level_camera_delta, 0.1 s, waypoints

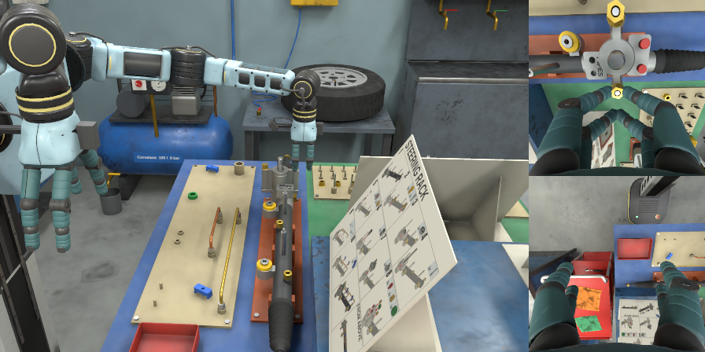R -252 346 549, 0 100 0, 6 0 100, 112, tips 19 -66 131, 19 66 131, -19 66 131, -19 -66 131. L 101 611 1197, 0 100 0, 9 0 100, 8, tips 19 13 129, 19 -12 130, -19 -5 130, -19 5 130. Base. Camera 757, 0 47 88, 100 0 0

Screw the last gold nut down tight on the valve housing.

R499500500500500500500 L499498497500517500492t499473484i500541467m500538465r500462465 B500500500
